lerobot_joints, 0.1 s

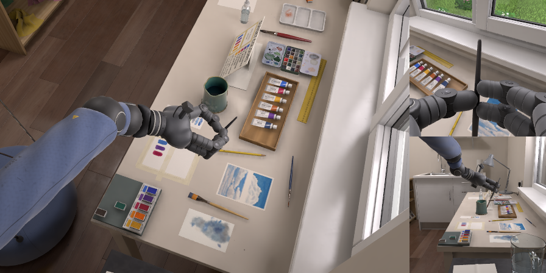R joints 114 40 -118 118 -35 -42 -130, 912 -91 979, 85 23 -47, 25 -97 -1, 0, tips 0 -12 158, 15 8 161, -15 9 162. Torso joints 539. Base. Camera 864 -618 1823, 0 52 -85, 100 6 4
{"j1.pos": 113.9, "j2.pos": 39.8, "j3.pos": -118.2, "j4.pos": 117.6, "j5.pos": -34.6, "j6.pos": -42.2, "j7.pos": -130.4, "grip.pos": 0, "thumb_x.pos": 0.0, "thumb_y.pos": -12.1, "thumb_z.pos": 158.3, "index_x.pos": 15.2, "index_y.pos": 8.4, "index_z.pos": 160.9, "middle_x.pos": -15.2, "middle_y.pos": 9.3, "middle_z.pos": 161.5, "t1.pos": 539.3, "forward.pos": 0.0, "left.pos": 0.0, "turn_left.pos": 0.0}

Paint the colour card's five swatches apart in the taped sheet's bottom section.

{"j1.pos": 115.1, "j2.pos": 45.1, "j3.pos": -119.5, "j4.pos": 121.0, "j5.pos": -36.0, "j6.pos": -42.0, "j7.pos": -130.9, "grip.pos": 0, "thumb_x.pos": 0.0, "thumb_y.pos": 7.0, "thumb_z.pos": 141.1, "index_x.pos": 15.2, "index_y.pos": -3.8, "index_z.pos": 153.7, "middle_x.pos": -15.2, "middle_y.pos": -0.6, "middle_z.pos": 159.0, "t1.pos": 539.5, "forward.pos": 0.0, "left.pos": -0.1, "turn_left.pos": 0.0}
